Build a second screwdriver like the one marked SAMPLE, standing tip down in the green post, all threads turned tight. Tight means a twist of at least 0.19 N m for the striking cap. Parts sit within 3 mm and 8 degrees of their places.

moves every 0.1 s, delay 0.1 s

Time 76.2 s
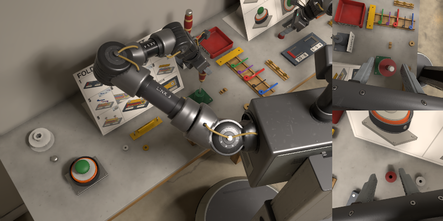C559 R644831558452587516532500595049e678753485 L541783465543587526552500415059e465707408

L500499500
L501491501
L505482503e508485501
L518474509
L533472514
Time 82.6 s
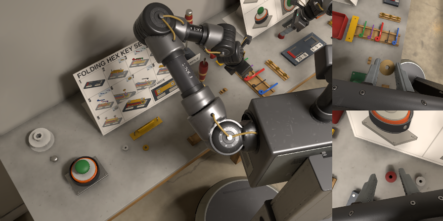C559 R644831558452587516532501595049e678753485 L576781461541587529559500419032e492695433

L463460504500505500500e466491456
L459463503500505500500e468495456
L456467502500504500500
L452475501
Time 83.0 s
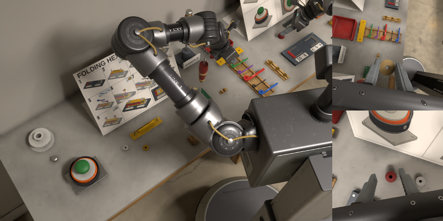C559 R644831558452586516532500595049e678753485 L561765462543586526553500415032e478691415

L449483499
L449496496
L455509494e480517472
L470516496
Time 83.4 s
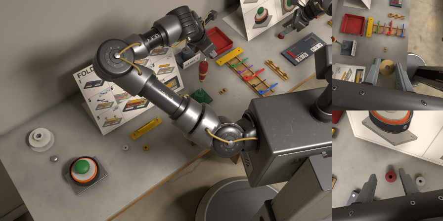C559 R644831558452586516532500595049e678753485 L542757462544586526551500414032e466695399

L485517499
L496511500
hold
hold
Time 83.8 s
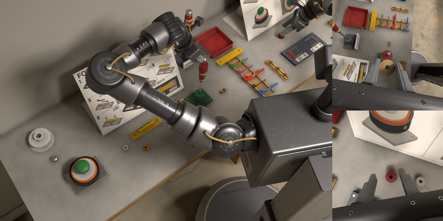C559 R644831558452587516532500595049e678753485 L533763461543586526551500414032e462700395

L500500499
hold
L502501501
L507500504
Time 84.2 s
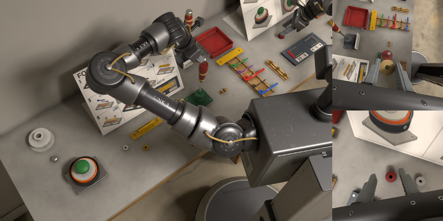C559 R644831558452587516532500595049e678753485 L533763461543586526552500414032e462700395

L512500507
L516501509
L516502508
L512503506
